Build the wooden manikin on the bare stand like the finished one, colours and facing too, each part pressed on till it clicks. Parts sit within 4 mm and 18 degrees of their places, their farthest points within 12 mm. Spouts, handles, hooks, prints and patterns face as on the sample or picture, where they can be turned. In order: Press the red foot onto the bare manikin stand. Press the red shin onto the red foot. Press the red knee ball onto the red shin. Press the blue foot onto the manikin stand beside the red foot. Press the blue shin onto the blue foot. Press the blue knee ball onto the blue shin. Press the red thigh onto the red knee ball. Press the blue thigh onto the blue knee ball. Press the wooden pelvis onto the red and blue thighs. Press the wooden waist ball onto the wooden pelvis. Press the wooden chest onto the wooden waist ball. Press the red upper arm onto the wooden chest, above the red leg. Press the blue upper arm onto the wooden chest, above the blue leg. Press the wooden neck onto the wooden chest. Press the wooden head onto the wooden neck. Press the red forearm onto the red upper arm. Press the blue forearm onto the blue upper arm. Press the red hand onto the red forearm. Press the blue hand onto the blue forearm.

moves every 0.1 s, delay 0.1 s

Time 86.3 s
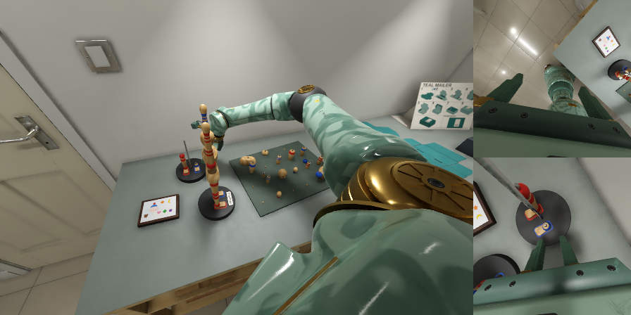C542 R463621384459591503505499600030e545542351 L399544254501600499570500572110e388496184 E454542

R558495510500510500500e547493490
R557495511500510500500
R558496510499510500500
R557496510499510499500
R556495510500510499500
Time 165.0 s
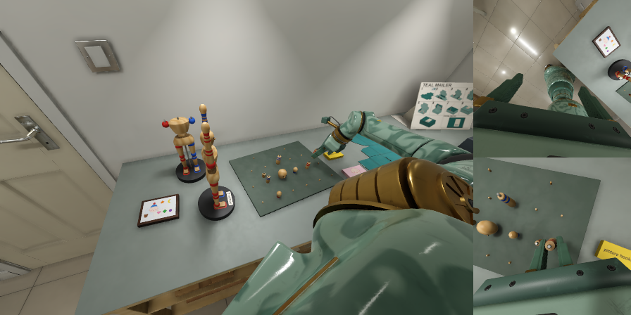C542 R583618388469591526563500578019e609557303 L399544254501600499570500572110e388496184 E454542

R449475495500490500500
R449475495499490500500e494492516
R449476496499490501500e491493520
R449476496500490501500e489490523
R449475496500490500500e488489523
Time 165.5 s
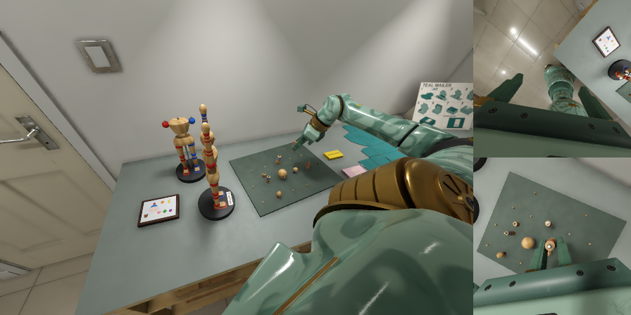C542 R556605386465592519548500588019e606552310 L399544255501600499570500572110e388496184 E454542

R449475495500490500500e486489524
R449474496500490500500e483488526
R450475496500490500500
R450475496500490500500
R449475495500490501500
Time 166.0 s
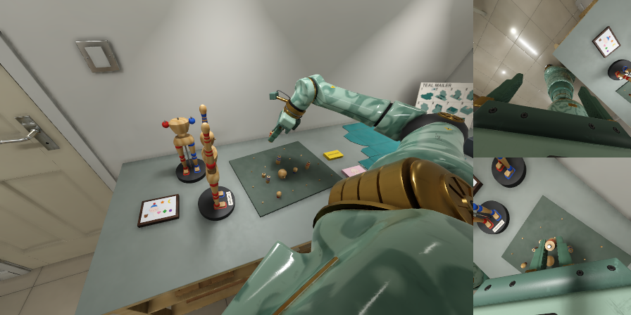C542 R529592384462592513532500595019e598546324 L399544255500600499570501572110e388496184 E454542

R449475496500490501500
R449475496500490501500
R449475496500490500500
R450475496500490500500
R450475496501490500500
